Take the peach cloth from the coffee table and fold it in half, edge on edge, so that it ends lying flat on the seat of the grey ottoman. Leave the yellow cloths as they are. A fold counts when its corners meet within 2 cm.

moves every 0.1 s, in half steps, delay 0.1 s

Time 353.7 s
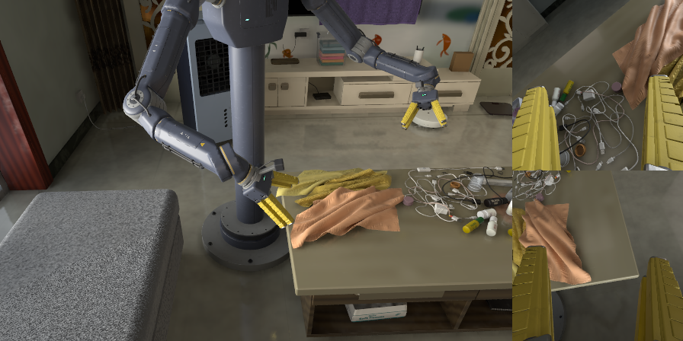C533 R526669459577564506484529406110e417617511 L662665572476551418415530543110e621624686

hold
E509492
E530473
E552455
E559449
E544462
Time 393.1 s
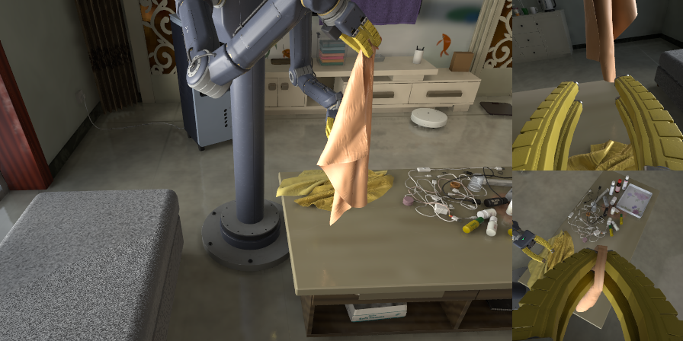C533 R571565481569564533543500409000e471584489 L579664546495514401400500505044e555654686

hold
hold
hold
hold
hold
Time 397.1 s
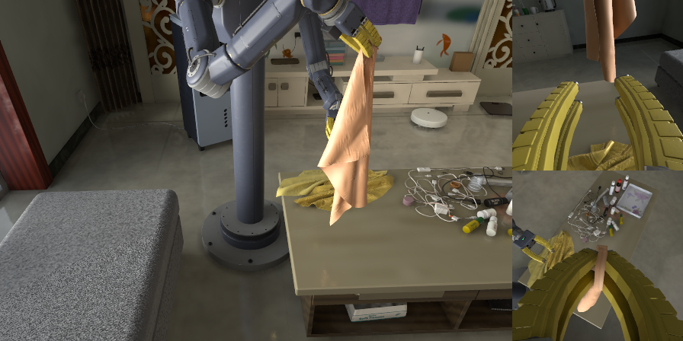C533 R571565481569564533543500409000e471584489 L579664546496514401400500505044e575649690

hold
Le520494498
hold
hold
hold
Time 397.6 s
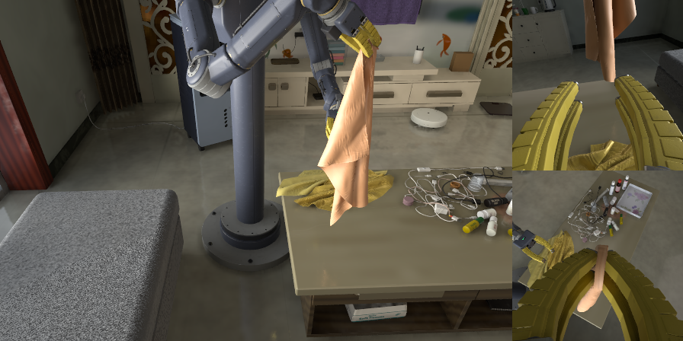C533 R571565481569564533543500409000e471584489 L579664546495514401400500505044e580647690

hold
hold
hold
hold
hold
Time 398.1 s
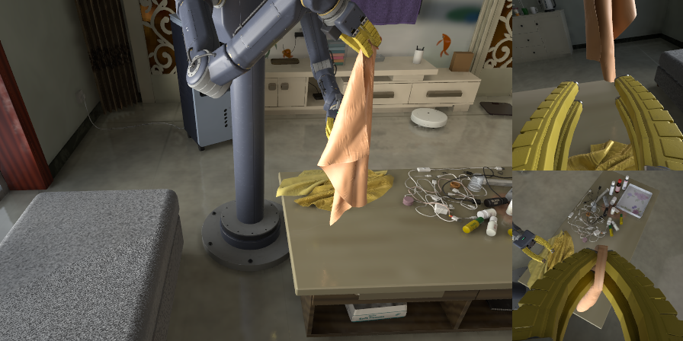C533 R571565481569564533543500410000e471584489 L579664546495514401400500505044e580647690

hold
hold
hold
hold
hold
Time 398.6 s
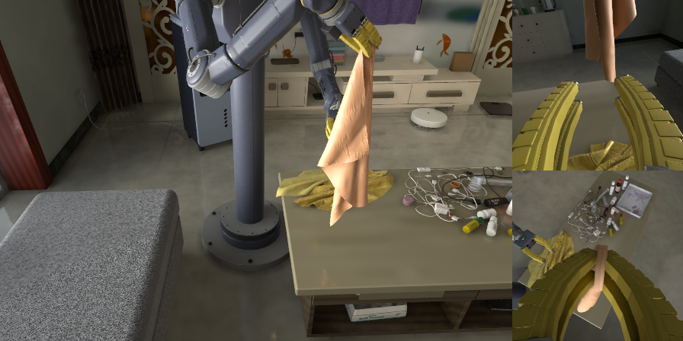C533 R571565481569564533543500409000e471584489 L579664546495514401400500505044e580647690

hold
hold
hold
hold
hold
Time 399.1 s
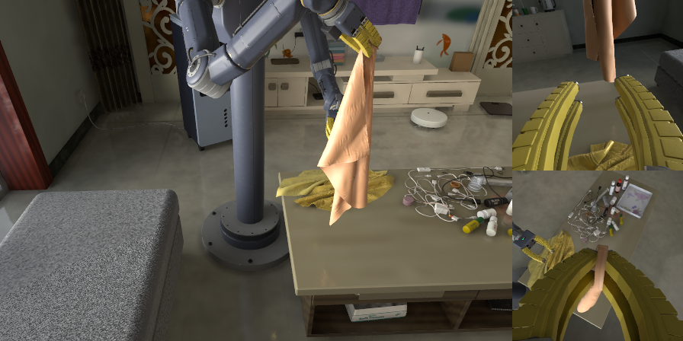C533 R571565481569564533543500409000e471584489 L579664546495514401400500505044e580647690

L498500499499502496500
L494502498501504492500
L491504495500504487500
L486504493500506481500
L482506491502508475500
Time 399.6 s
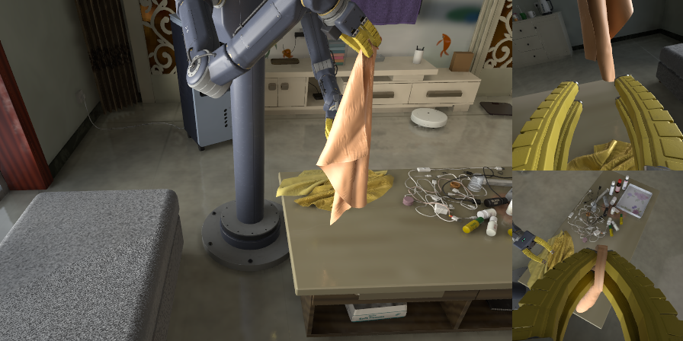C533 R571565481569564533543500409000e471584489 L577665545494515401401508507044e581647690

L480508491504510470500
L476508489504512465500e503502486
L474510491501514460500e505502485
L470512489502516454500e509502482
L471514487503518450500e514500479
